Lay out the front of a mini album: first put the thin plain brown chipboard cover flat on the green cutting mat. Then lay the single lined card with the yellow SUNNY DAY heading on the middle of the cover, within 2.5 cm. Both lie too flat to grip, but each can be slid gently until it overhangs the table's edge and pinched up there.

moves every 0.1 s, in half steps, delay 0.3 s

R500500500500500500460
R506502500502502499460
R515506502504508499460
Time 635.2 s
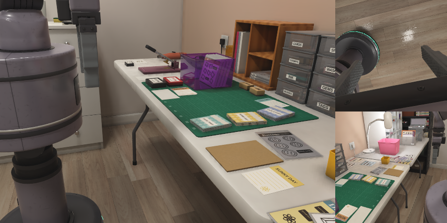C522 R462533377500600500535500406110e422413423

R529512507507516496460
R544518509513522493460
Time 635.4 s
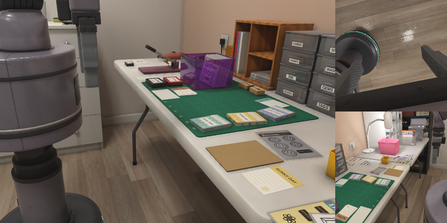C522 R463533377500600501534501406105e422414422

R554522510514528492460
R563524510516530492460
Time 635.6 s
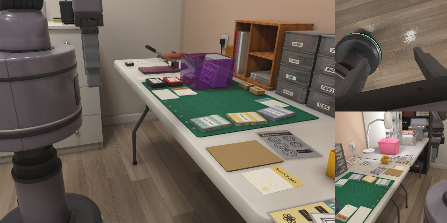C522 R466534378501600503529503404070e424415421

R565524510518532491460
R565524510518532489500
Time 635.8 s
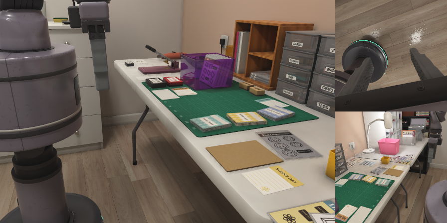C522 R472537379504600508518507402070e427418418

R563524512516532490460
R563522512516532490460
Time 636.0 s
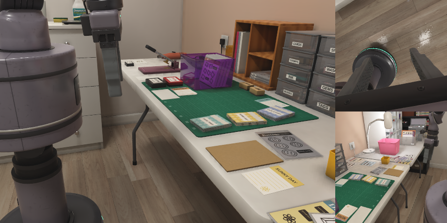C522 R479539380508599514507514401062e431421415

R565522510518532489500
R565524510518534489500
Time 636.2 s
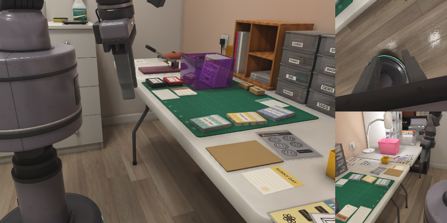C522 R486542382513597519495520402030e434425412

R565524510518534489500
R567522509516532490500
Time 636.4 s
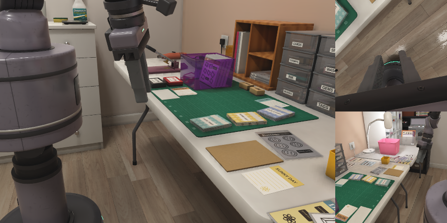C522 R493545383518595524484527405030e437428410

R566522507516532490500
R566522507517534487500
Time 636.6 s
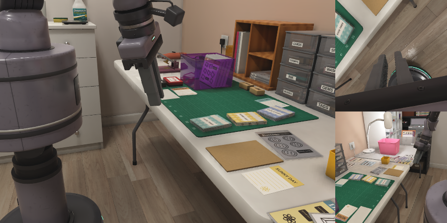C522 R500547384524593527473533410000e440432408

R564522508517534487500
R564522508516532490500
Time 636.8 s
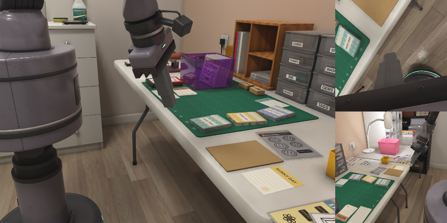C522 R507550385530591529464539416000e443436406

R566522507516532490500
R566522505516534490500
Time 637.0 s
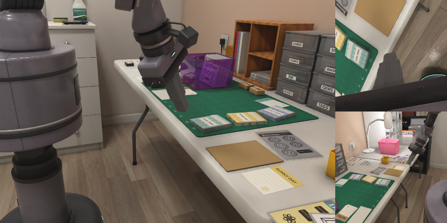C522 R514552386537587531455546424000e446439405

R564522506518534489500
R566522505516534490500
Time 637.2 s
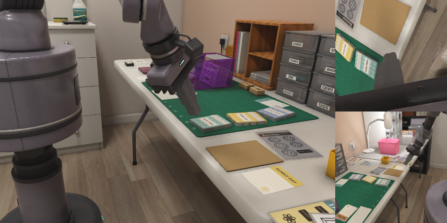C522 R522555387543584532448552432000e448443404

R570522506516532490500
R572524506516532490500
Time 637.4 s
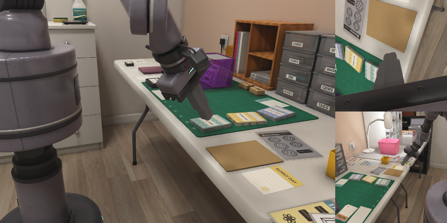C522 R528557388550581532442558443000e451447404

R576526507514528490500
R578528506510524491500
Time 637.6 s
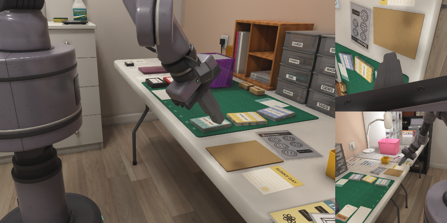C522 R536560388555578530437563454000e454451404

R566524507508520492500
R547516504505514495500
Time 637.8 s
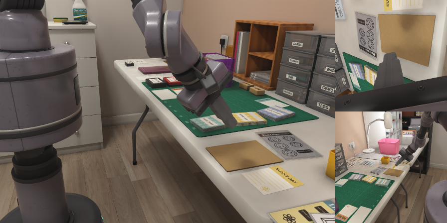C522 R544563389561574529435567465000e458457404

R527508501501508496500
hold
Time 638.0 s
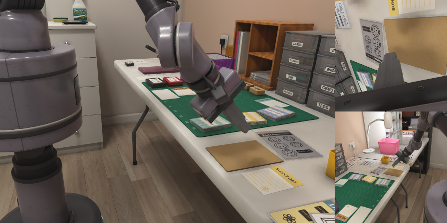C522 R552566390564572527434569472000e461462406

R502500499499502498500
hold
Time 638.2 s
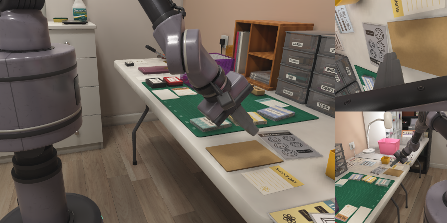C522 R555567390565571525434570474000e462464406

hold
R499506498
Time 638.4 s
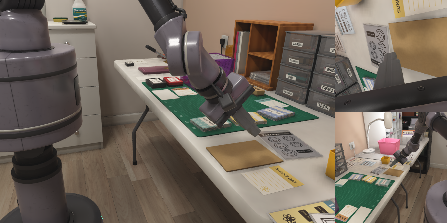C522 R555567390566571525434571475000e462464406

R495514497
R491528498
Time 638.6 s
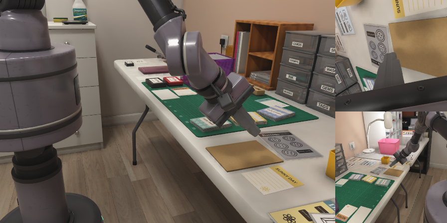C522 R555567391566571525434571475000e462464406

R489544497500502500500
R491544496
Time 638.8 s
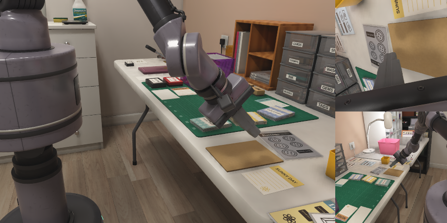C522 R555569390566571525434571475000e462465406

R491536498
R494524500
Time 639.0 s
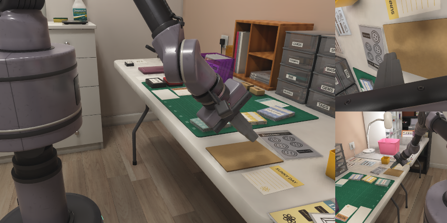C522 R554573390566571524434571475000e463468405

R498516501
R496508499
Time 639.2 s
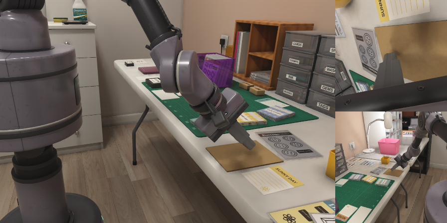C522 R553577390566571524434571475000e463471404

R488504495
R475504490
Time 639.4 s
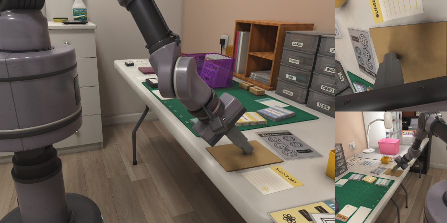C522 R552579390567571524434571476000e463472404

R462504487
R450504484501500502500
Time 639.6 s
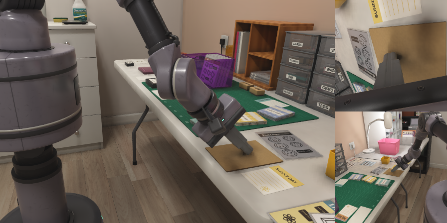C522 R551579389567570524434571476000e463471404

R450504482
R459504486
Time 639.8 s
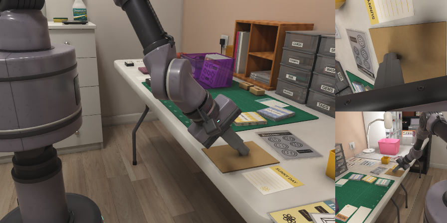C522 R547579388567570524434571476000e461470402

R471504491
R480498495501500498500
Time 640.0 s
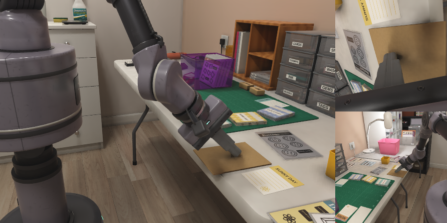C522 R542579386567570524434571476000e459468400

R489488497504500493500
R486482495506500484500
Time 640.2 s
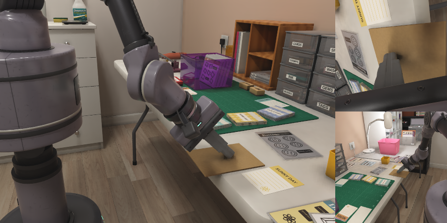C522 R538579385567570524434571476000e457467399

R471480491510500475500
R457484486510502468500
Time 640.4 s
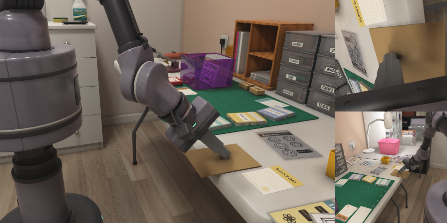C522 R537578384569568525436573477000e456466398

R448490483512504466500
R443494482512502466500
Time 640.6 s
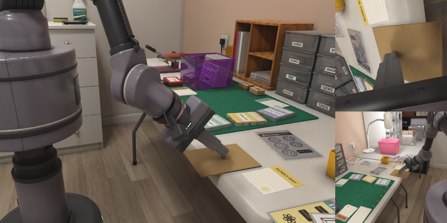C522 R534576383575561527443580480000e453467394

R443496480512502466500
R446500483514502465500
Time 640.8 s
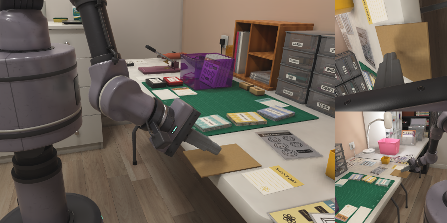C522 R528575381582550528453587484000e449469390

R453504486513500463530
R466516488511500464500
